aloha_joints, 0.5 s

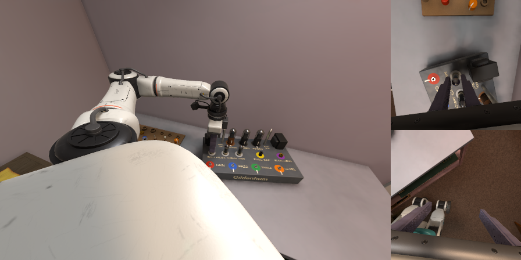R joints 110 63 -77 123 -64 110 -114, 330 -260 1093, 0 0 -100, 0 -100 0, 128. L joints 81 83 -85 117 -93 87 -5, 368 393 901, 1 0 -100, 63 77 0, 28. Torso joints 358. Base. Head 62 40. Camera 110 75 1337, 36 68 -64, 88 -47 0
[1.421, 1.446, -1.488, 2.045, -1.620, 1.517, -0.087, 0.22, 1.918, 1.093, -1.344, 2.143, -1.126, 1.919, -1.993, 1.00, 0.358, 0.000, 0.000, 0.000, 1.082, 0.697]

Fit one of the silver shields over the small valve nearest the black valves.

[1.459, 1.454, -1.444, 2.053, -1.578, 1.586, -0.090, 0.22, 1.917, 1.093, -1.344, 2.143, -1.126, 1.918, -1.993, 1.00, 0.358, 0.000, 0.000, 0.000, 1.081, 0.697]
